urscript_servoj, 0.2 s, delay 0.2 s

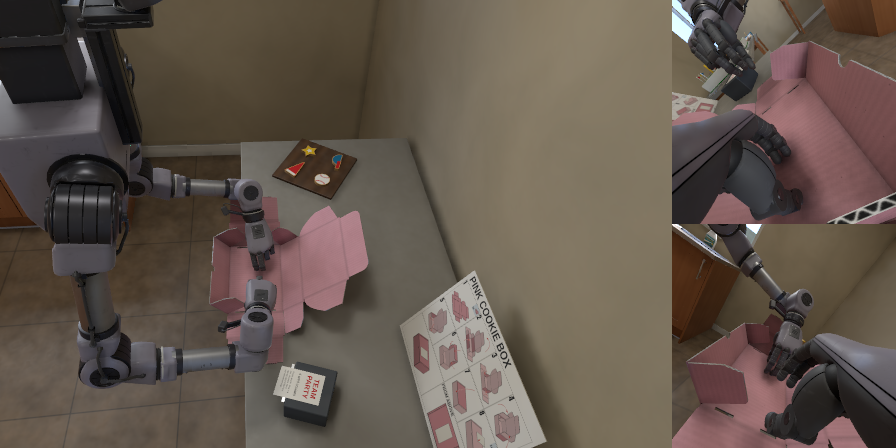R joints -14 15 92 -105 75 89, 309 -121 106, 2 36 -93, 21 91 35, 41, tips 15 19 124, 23 75 126, 5 75 126, -11 40 66, -27 38 60. L joints -6 1 82 -139 75 78, 342 75 18, 10 -2 -100, -1 100 -2, 41, tips 15 -19 124, 23 -76 125, 5 -75 126, -11 -40 66, -27 -38 59. Torso joints 579. Base. Camera 266 -819 1252, 22 61 -76, 97 -24 8
servoj([-0.2418, 0.2702, 1.6021, -1.8360, 1.3095, 1.5462]) # right
rq_move(146) # right
set_thumb([0.015, 0.019, 0.124]) # right
set_index([0.023, 0.075, 0.126]) # right
set_middle([0.005, 0.075, 0.126]) # right
set_ring([-0.011, 0.040, 0.066]) # right
set_little([-0.027, 0.038, 0.060]) # right
servoj([-0.1050, 0.0173, 1.4354, -2.4326, 1.3013, 1.3676]) # left
rq_move(145) # left
set_thumb([0.015, -0.019, 0.124]) # left
set_index([0.023, -0.076, 0.125]) # left
set_middle([0.005, -0.075, 0.126]) # left
set_ring([-0.011, -0.040, 0.066]) # left
set_little([-0.027, -0.038, 0.059]) # left
set_torso([0.579])
set_base([0.000, 0.000, 0.0000])

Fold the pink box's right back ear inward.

servoj([-0.0735, 0.3865, 1.5045, -1.9733, 1.3319, 1.6267]) # right
set_index([0.023, 0.076, 0.125]) # right
set_middle([0.005, 0.076, 0.125]) # right
set_ring([-0.011, 0.040, 0.067]) # right
servoj([-0.1032, 0.0236, 1.3853, -2.4004, 1.2772, 1.3303]) # left
rq_move(135) # left
set_thumb([0.015, -0.015, 0.125]) # left
set_index([0.023, -0.076, 0.126]) # left
set_ring([-0.011, -0.040, 0.065]) # left
set_torso([0.578])
set_base([0.000, 0.000, -0.0004])
